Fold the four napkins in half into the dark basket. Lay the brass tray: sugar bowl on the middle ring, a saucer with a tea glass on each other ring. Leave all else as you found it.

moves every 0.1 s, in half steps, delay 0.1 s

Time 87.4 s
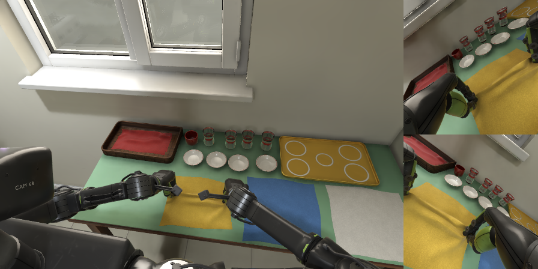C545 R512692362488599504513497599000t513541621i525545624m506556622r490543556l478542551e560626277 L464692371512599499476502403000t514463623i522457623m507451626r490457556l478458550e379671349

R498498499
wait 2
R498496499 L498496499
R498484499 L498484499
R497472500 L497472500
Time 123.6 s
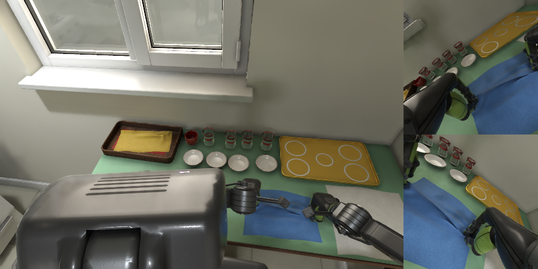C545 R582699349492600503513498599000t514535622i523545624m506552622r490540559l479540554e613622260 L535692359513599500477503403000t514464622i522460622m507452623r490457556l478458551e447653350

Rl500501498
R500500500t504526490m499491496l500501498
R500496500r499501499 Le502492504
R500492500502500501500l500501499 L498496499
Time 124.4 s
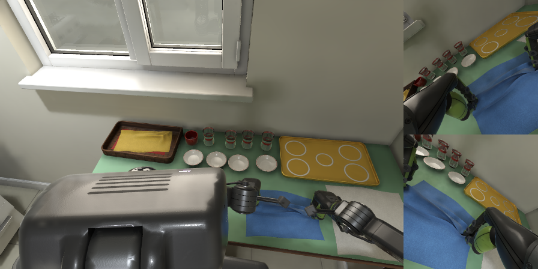C545 R583696350490599503513498599000t514537623i523545624m506551623r490542556l478542551e613621259 L535692359513599500477503403000t514464622i522459622m507452623r490457556l478458551e447650352

R497478500r500501500 L498494499
R500480500502500501500
R500482500502500501500 L498496499
R498486499
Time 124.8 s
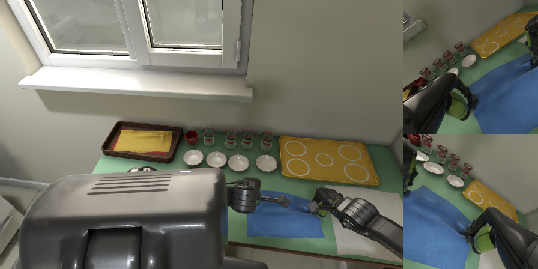C545 R583692350489599504513497599000t513537622i523545624m504550622r490543556l478542551e613620258 L535691359513599500477503403000t514464622i522459622m507452623r490457556l478458551e447650352

R497492500
hold
hold
Lt503483494
L497496497499500502500t503486495i498502499m498505497r500500501l501500501
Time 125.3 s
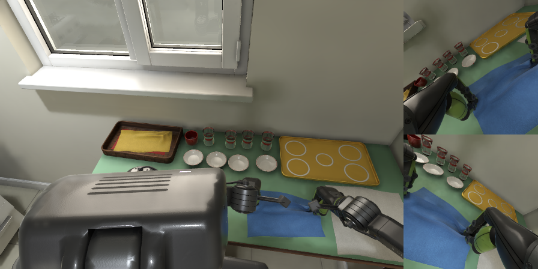C545 R583691350489599504513498599000t513537622i523545624m504550622r490543556l478542551e613620257 L535691359513599500477503403000t514464622i522459622m507452623r490457556l478458551e447650352

L498496493t502498499i501489503m499492500r500501502
L499496492500500503500t501511502i502474504m500481502r500502506l501502504
L499496492499500504500t501516502i502473503m500477502r500502509l501502507
L501496493499500504500t500514502i501478500m500483502
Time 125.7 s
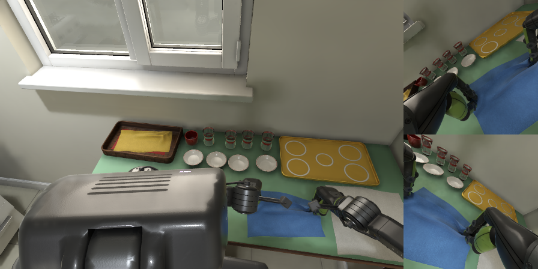C545 R583691350489599504513498599000t513537622i523545624m504550622r490543556l478542551e613620257 L535691358511599499477502403012t515469623i524444626m506440624r490459560l478460553e448650352

L501496493499500504500l500501504
Lr500500502l500500502
hold
Ll500500501
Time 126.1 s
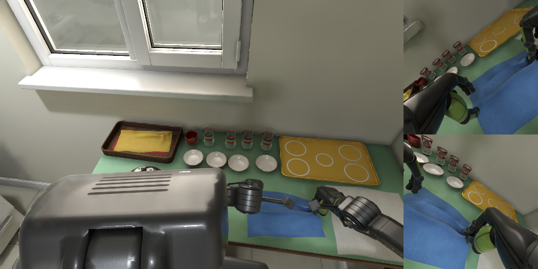C545 R583691350489599504513498599000t513537622i523545624m504550622r490543556l478542551e613620257 L535690357508600498477500403036t515479624i524428626m506428626r490460566l479461559e450649351

hold
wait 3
L497502500t500502500i499497500m500497500
L497506500
L499512502
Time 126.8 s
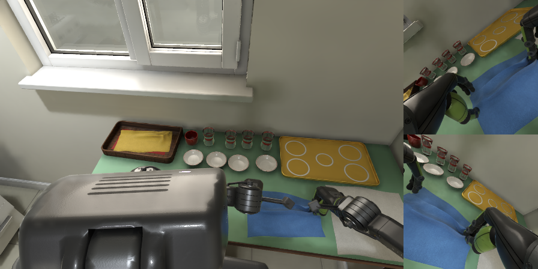C545 R583691350489599504513498599000t513537622i523545624m504550622r490543556l478542551e613620257 L535691357508600498477500403039t515480624i524427626m506426626r490460566l478461560e450649351

L499514502i500499500
L499516502
L500516503
L500516503
